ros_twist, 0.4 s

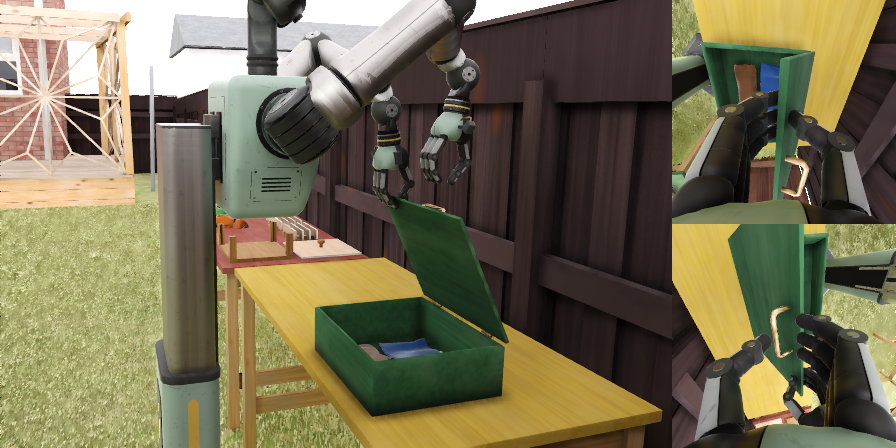R 478 -11 485, -17 0 -98, -98 0 17, 28, tips 0 -24 145, 23 22 146, 0 22 146, -23 22 146. L 438 165 404, 14 1 -99, 99 0 14, 3, tips 0 12 143, 23 -9 147, 0 -9 146, -23 -8 147. Base. Camera -236 -1306 634, 32 93 -18, 94 -33 1

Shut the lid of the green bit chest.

right_twist: {linear: {x: 0.049, y: 0.050, z: -0.015}, angular: {x: 0.00, y: 0.15, z: 0.00}}
right_gripper: {position: 0.029}
right_thumb: {thumb_x: 0.000, thumb_y: 0.000, thumb_z: 0.000}
right_index: {index_x: 0.000, index_y: 0.000, index_z: 0.000}
right_middle: {middle_x: 0.000, middle_y: 0.000, middle_z: 0.000}
right_ring: {ring_x: 0.000, ring_y: 0.000, ring_z: 0.000}
left_twist: {linear: {x: 0.000, y: 0.001, z: 0.000}, angular: {x: 0.00, y: 0.00, z: 0.00}}
left_gripper: {position: 0.000}
left_thumb: {thumb_x: 0.000, thumb_y: 0.000, thumb_z: 0.000}
left_index: {index_x: 0.000, index_y: 0.000, index_z: 0.000}
left_middle: {middle_x: 0.000, middle_y: 0.000, middle_z: 0.000}
left_ring: {ring_x: 0.000, ring_y: 0.000, ring_z: 0.000}
cmd_vel: {linear: {x: 0.000, y: 0.000}, angular: {z: 0.000}}
